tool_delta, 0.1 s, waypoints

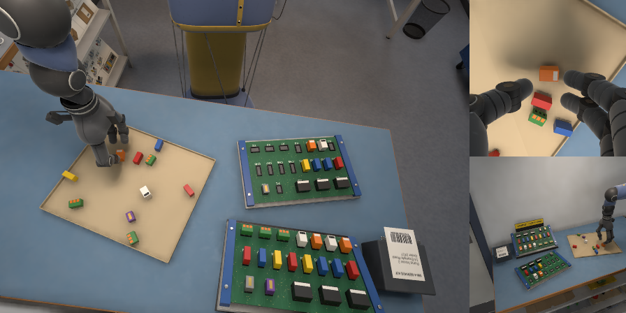R -262 587 294, 0 100 0, -5 0 100, 34, tips 0 -29 176, 15 28 178, -15 27 178. Camera 657, 8 90 43, 100 -9 0

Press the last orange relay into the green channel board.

R499500501500500525499t500500500i500500500m500500500
